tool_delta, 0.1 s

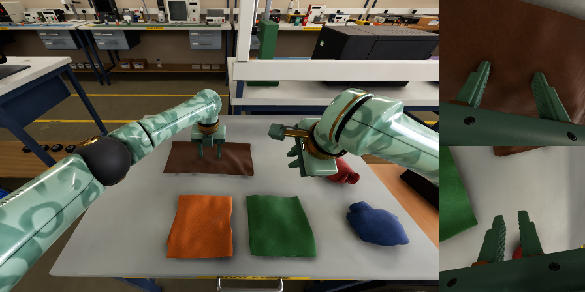R 188 315 287, 0 88 47, 0 -47 88, 18. L -35 449 435, 0 100 0, 100 0 -4, 54. Base. Head 0 43. Camera 1268, 0 68 73, 100 0 0

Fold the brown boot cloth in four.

R500500500 L500500503500500500501 B500500500
